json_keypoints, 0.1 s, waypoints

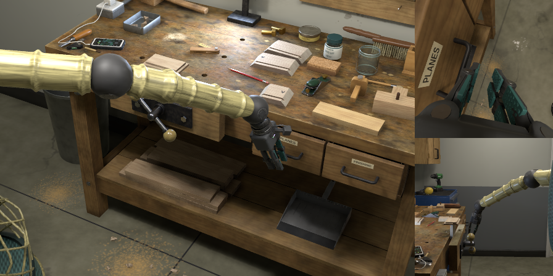R 1086 -307 792, 38 -2 -92, -65 -71 -26, 28. Camera 410 -1722 2025, 24 77 -59, 96 -29 1
{"arm": {"points": [1039.7, -304.4, 902.7, 1101.2, -289.9, 798.0, 1070.0, -323.9, 785.8]}}

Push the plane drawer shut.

{"arm": {"points": [1011.3, -335.3, 922.5, 1085.1, -306.1, 822.4, 1027.6, -368.5, 800.2]}}
